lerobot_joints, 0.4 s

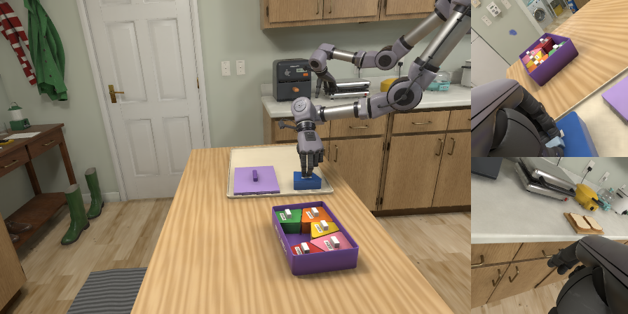R joints 40 16 62 154 104 -87, 586 -422 180, 5 -2 -100, -32 -95 0, 96, tips 15 -12 123, 26 105 124, 5 106 125, -16 106 122, -40 102 103. L joints 22 -2 57 -38 -99 119, 459 365 56, -3 6 -100, 46 -88 -7, 8, tips 15 -34 124, 21 -57 126, 5 -57 125, -11 -40 65, -27 -38 59. Torso joints 724. Base. Camera 209 1276 475, 46 -81 -36, -88 -47 -6
{"right_j1.pos": 39.7, "right_j2.pos": 15.8, "right_j3.pos": 62.4, "right_j4.pos": 154.2, "right_j5.pos": 104.4, "right_j6.pos": -87.0, "right_grip.pos": 100, "right_thumb_x.pos": 15.0, "right_thumb_y.pos": -12.1, "right_thumb_z.pos": 123.1, "right_index_x.pos": 25.9, "right_index_y.pos": 105.4, "right_index_z.pos": 124.4, "right_middle_x.pos": 5.0, "right_middle_y.pos": 106.3, "right_middle_z.pos": 125.3, "right_ring_x.pos": -16.1, "right_ring_y.pos": 106.2, "right_ring_z.pos": 121.7, "right_little_x.pos": -39.7, "right_little_y.pos": 102.0, "right_little_z.pos": 103.2, "left_j1.pos": 21.6, "left_j2.pos": -2.1, "left_j3.pos": 57.0, "left_j4.pos": -37.6, "left_j5.pos": -99.3, "left_j6.pos": 119.4, "left_grip.pos": 8, "left_thumb_x.pos": 15.0, "left_thumb_y.pos": -33.5, "left_thumb_z.pos": 124.3, "left_index_x.pos": 21.3, "left_index_y.pos": -56.5, "left_index_z.pos": 125.7, "left_middle_x.pos": 5.0, "left_middle_y.pos": -56.8, "left_middle_z.pos": 125.4, "left_ring_x.pos": -11.3, "left_ring_y.pos": -40.0, "left_ring_z.pos": 65.4, "left_little_x.pos": -27.1, "left_little_y.pos": -37.8, "left_little_z.pos": 59.0, "t1.pos": 724.0, "forward.pos": 0.0, "left.pos": 0.0, "turn_left.pos": 0.0}

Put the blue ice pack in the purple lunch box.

{"right_j1.pos": 39.8, "right_j2.pos": 15.7, "right_j3.pos": 62.3, "right_j4.pos": 154.1, "right_j5.pos": 104.4, "right_j6.pos": -87.0, "right_grip.pos": 100, "right_thumb_x.pos": 15.0, "right_thumb_y.pos": -12.0, "right_thumb_z.pos": 123.1, "right_index_x.pos": 25.9, "right_index_y.pos": 105.4, "right_index_z.pos": 124.4, "right_middle_x.pos": 5.0, "right_middle_y.pos": 106.3, "right_middle_z.pos": 125.3, "right_ring_x.pos": -16.1, "right_ring_y.pos": 106.2, "right_ring_z.pos": 121.8, "right_little_x.pos": -39.7, "right_little_y.pos": 102.0, "right_little_z.pos": 103.2, "left_j1.pos": 21.3, "left_j2.pos": -2.1, "left_j3.pos": 59.8, "left_j4.pos": -37.9, "left_j5.pos": -101.3, "left_j6.pos": 117.9, "left_grip.pos": 0, "left_thumb_x.pos": 17.9, "left_thumb_y.pos": -57.2, "left_thumb_z.pos": 114.4, "left_index_x.pos": 20.2, "left_index_y.pos": -40.8, "left_index_z.pos": 119.6, "left_middle_x.pos": 5.0, "left_middle_y.pos": -44.1, "left_middle_z.pos": 118.7, "left_ring_x.pos": -11.3, "left_ring_y.pos": -40.0, "left_ring_z.pos": 61.1, "left_little_x.pos": -27.1, "left_little_y.pos": -37.8, "left_little_z.pos": 54.9, "t1.pos": 724.0, "forward.pos": 0.0, "left.pos": -0.1, "turn_left.pos": 0.0}
